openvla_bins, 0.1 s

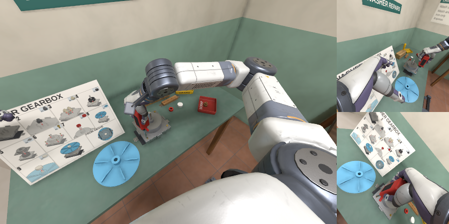R -111 20 480, 1 67 74, -85 -38 36, 35, tips 23 21 124, 19 73 125, 3 71 125, -12 69 121, -28 68 109. L -448 56 315, 74 43 52, -2 79 -61, 96, tips 15 12 123, 21 -104 125, 4 -106 125, -13 -107 122, -28 -104 102. Base. Head -28 48. Camera 599, 0 -67 -75

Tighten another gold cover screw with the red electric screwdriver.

128 128 128 128 128 128 55 127 128 128 128 128 128 128 128 128 128 127 128 128 128 128 128 128 128 128 128 128 255 128 128 128 128 128 128 128 128 128 128 128 128 128 128 128 128 128 128 128 128
